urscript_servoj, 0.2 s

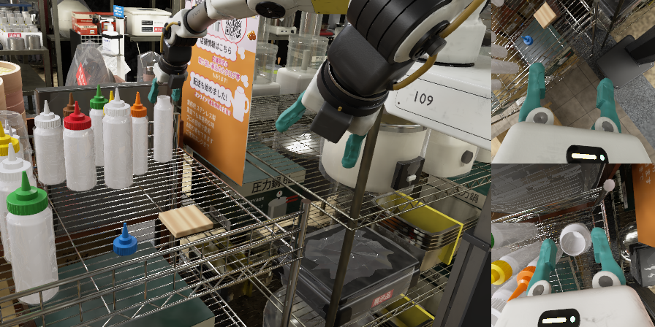R joints 47 91 -57 49 -111 -39 -2, 247 -772 179, 0 -44 -90, -100 0 0, 48. L joints -12 33 17 111 43 43 26, 364 -106 325, -24 -55 -80, -60 73 -33, 72. Torso joints 894. Camera 721 236 500, -55 -73 -41, -82 56 9
servoj([0.8205, 1.5910, -1.0002, 0.8603, -1.9322, -0.6797, -0.0397]) # right
rq_move(85) # right
servoj([-0.2110, 0.5832, 0.2934, 1.9340, 0.7485, 0.7562, 0.4573]) # left
rq_move(0) # left
set_torso([0.894])

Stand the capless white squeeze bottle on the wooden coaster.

servoj([0.8246, 1.5899, -0.9984, 0.8558, -1.9320, -0.6882, -0.0398]) # right
rq_move(177) # right
